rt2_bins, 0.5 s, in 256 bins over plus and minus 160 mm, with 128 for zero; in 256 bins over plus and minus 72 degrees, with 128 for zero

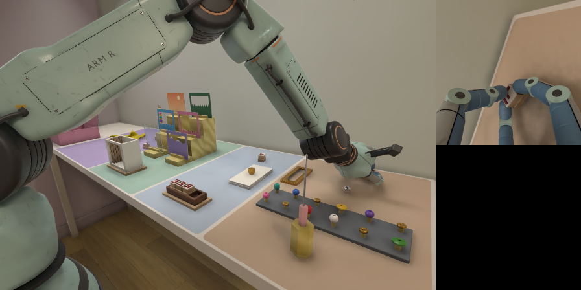R 647 -350 32, 82 -27 -51, -48 17 -86, 15, tips 0 -10 142, 17 5 145, -18 5 145. Base. Camera -43 -415 301, 71 64 -29, 65 -76 -6

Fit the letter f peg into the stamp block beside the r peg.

0 127 131 147 125 130 132 255 128 128 128 128 128 128 128 128 128 128 128 128
